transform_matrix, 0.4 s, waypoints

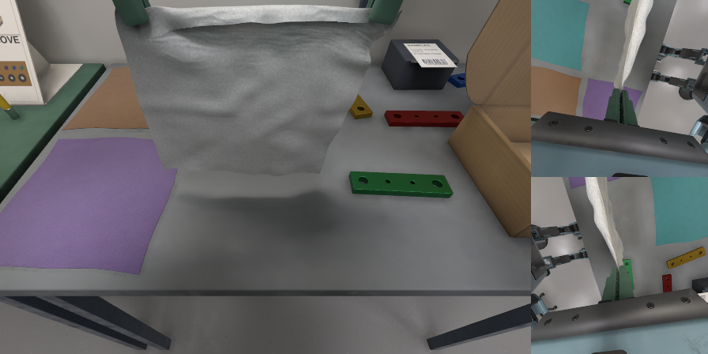R 481 -103 270, 0 15 -99, 100 1 0, 2. L 477 113 270, 1 -15 -99, -100 0 -1, 3. Base. Head 0 50. Camera 221 0 346, 64 0 -77, 0 -100 0
right matrix: -0.011 1.000 0.002 0.481 0.989 0.010 0.149 -0.103 0.149 0.003 -0.989 0.270; gripper: 0.002
left matrix: -0.003 -1.000 0.007 0.477 -0.989 0.002 -0.149 0.113 0.149 -0.007 -0.989 0.270; gripper: 0.003
base: 0.000 0.000 0.000
head: 0.000 0.872

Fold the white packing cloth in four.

right matrix: -0.009 1.000 0.002 0.482 0.990 0.008 0.141 -0.105 0.141 0.003 -0.990 0.269; gripper: 0.000
left matrix: 0.000 -1.000 0.006 0.478 -0.990 -0.001 -0.139 0.116 0.139 -0.006 -0.990 0.269; gripper: 0.000
